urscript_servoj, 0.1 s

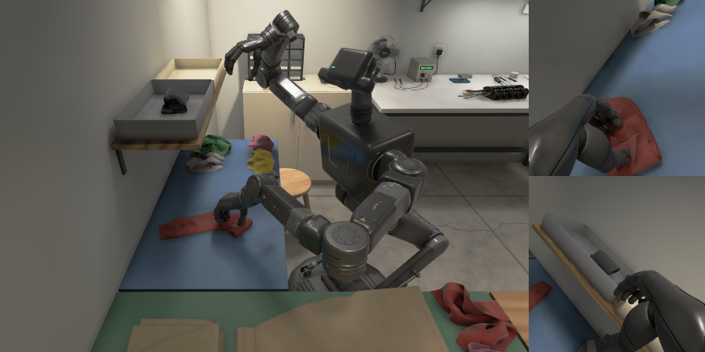R joints 145 69 -59 120 -86 106 -131, 347 -301 1221, 39 1 -92, 92 1 39, 62, tips 15 8 124, 21 85 125, 4 85 125, -12 86 121, -27 88 110. L joints 98 30 -91 111 64 -51 34, 481 -36 832, 5 -8 -99, -57 81 -10, 33, tips 15 -23 125, 21 -71 125, 4 -71 125, -12 -72 121, -28 -74 109. Torso joints 171. Base. Camera 702 760 1538, -32 -77 -55, -92 39 0
servoj([2.5305, 1.2093, -1.0351, 2.0882, -1.5033, 1.8565, -2.2797]) # right
rq_move(89) # right
set_thumb([0.015, 0.008, 0.124]) # right
set_index([0.021, 0.085, 0.125]) # right
set_middle([0.004, 0.085, 0.125]) # right
set_ring([-0.012, 0.086, 0.121]) # right
set_little([-0.027, 0.088, 0.110]) # right
servoj([1.7043, 0.5261, -1.5945, 1.9358, 1.1257, -0.8828, 0.5988]) # left
rq_move(167) # left
set_thumb([0.015, -0.023, 0.125]) # left
set_index([0.021, -0.071, 0.125]) # left
set_middle([0.004, -0.071, 0.125]) # left
set_ring([-0.012, -0.072, 0.121]) # left
set_little([-0.028, -0.074, 0.109]) # left
set_torso([0.171])
set_base([0.000, 0.000, 0.0000])

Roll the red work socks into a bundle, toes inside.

set_index([0.021, 0.086, 0.125]) # right
set_middle([0.004, 0.086, 0.125]) # right
set_little([-0.027, 0.089, 0.109]) # right
servoj([1.6914, 0.5216, -1.5844, 1.9310, 1.0897, -0.8582, 0.6116]) # left
rq_move(156) # left
set_thumb([0.016, -0.020, 0.124]) # left
set_index([0.021, -0.074, 0.125]) # left
set_middle([0.004, -0.073, 0.125]) # left
set_ring([-0.012, -0.074, 0.121]) # left
set_little([-0.028, -0.076, 0.109]) # left
